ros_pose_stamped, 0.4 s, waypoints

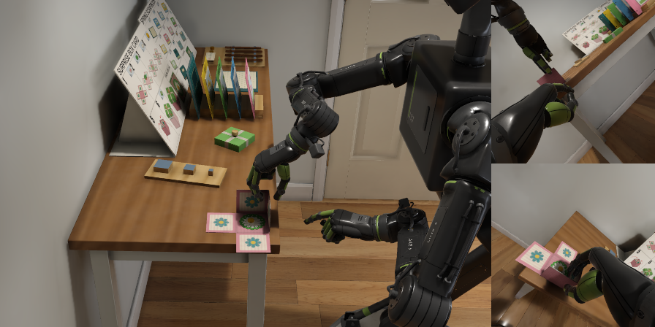R 424 12 872, 3 2 -100, 100 3 3, 23, tips 16 28 124, 24 66 126, 6 66 125, -10 40 66, -21 39 60. L 279 33 755, 49 -19 -85, -80 30 -53, 0, tips 33 -78 95, 29 -109 122, 5 -40 64, -10 -38 58, -22 -37 55. Base. Camera 483 1108 1626, 0 -85 -52, -100 -1 2
right_pose: {position: {x: 0.4238, y: 0.0117, z: 0.8723}, orientation: {x: 0.698, y: 0.716, z: 0.018, w: 0.002}}
right_gripper: {position: 0.0235}
right_thumb: {thumb_x: 0.0155, thumb_y: 0.0277, thumb_z: 0.1245}
right_index: {index_x: 0.0240, index_y: 0.0662, index_z: 0.1257}
right_middle: {middle_x: 0.0059, middle_y: 0.0661, middle_z: 0.1254}
right_ring: {ring_x: -0.0099, ring_y: 0.0400, ring_z: 0.0659}
right_little: {little_x: -0.0212, little_y: 0.0389, little_z: 0.0596}
left_pose: {position: {x: 0.2786, y: 0.0325, z: 0.7550}, orientation: {x: -0.547, y: 0.791, z: -0.226, w: 0.155}}
left_gripper: {position: 0.0000}
left_thumb: {thumb_x: 0.0331, thumb_y: -0.0777, thumb_z: 0.0948}
left_index: {index_x: 0.0287, index_y: -0.1094, index_z: 0.1219}
left_middle: {middle_x: 0.0054, middle_y: -0.0404, middle_z: 0.0638}
left_ring: {ring_x: -0.0097, ring_y: -0.0376, ring_z: 0.0585}
left_little: {little_x: -0.0219, little_y: -0.0374, little_z: 0.0546}
base: {forward: 0.0000, left: 0.0000, turn_left: 0.000}

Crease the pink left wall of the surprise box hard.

right_pose: {position: {x: 0.4238, y: 0.0115, z: 0.8652}, orientation: {x: 0.698, y: 0.716, z: 0.018, w: 0.002}}
right_gripper: {position: 0.0214}
right_thumb: {thumb_x: 0.0150, thumb_y: 0.0302, thumb_z: 0.1245}
right_index: {index_x: 0.0240, index_y: 0.0632, index_z: 0.1257}
right_middle: {middle_x: 0.0059, middle_y: 0.0636, middle_z: 0.1254}
right_ring: {ring_x: -0.0099, ring_y: 0.0400, ring_z: 0.0656}
right_little: {little_x: -0.0209, little_y: 0.0389, little_z: 0.0596}
left_pose: {position: {x: 0.2786, y: 0.0325, z: 0.7551}, orientation: {x: -0.547, y: 0.791, z: -0.226, w: 0.155}}
left_thumb: {thumb_x: 0.0330, thumb_y: -0.0779, thumb_z: 0.0950}
left_middle: {middle_x: 0.0054, middle_y: -0.0404, middle_z: 0.0643}
left_ring: {ring_x: -0.0098, ring_y: -0.0376, ring_z: 0.0584}
left_little: {little_x: -0.0214, little_y: -0.0377, little_z: 0.0548}
